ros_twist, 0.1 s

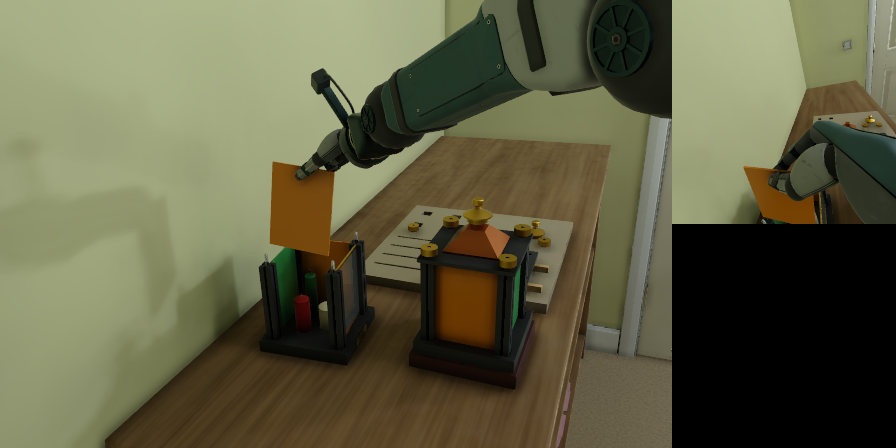R 289 -812 1081, 69 -45 -57, -59 -80 -10, 0, tips 17 38 124, 18 51 125, 6 45 63. Base. Camera 388 37 1353, -15 -91 -38, -98 18 -6

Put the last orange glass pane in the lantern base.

twist: {linear: {x: 0.000, y: 0.000, z: 0.000}, angular: {x: 0.00, y: 0.00, z: 0.00}}
gripper: {position: 0.000}
thumb: {thumb_x: 0.000, thumb_y: 0.000, thumb_z: 0.000}
index: {index_x: 0.000, index_y: 0.000, index_z: 0.000}
middle: {middle_x: 0.000, middle_y: 0.000, middle_z: 0.000}
cmd_vel: {linear: {x: 0.000, y: 0.000}, angular: {z: 0.00}}
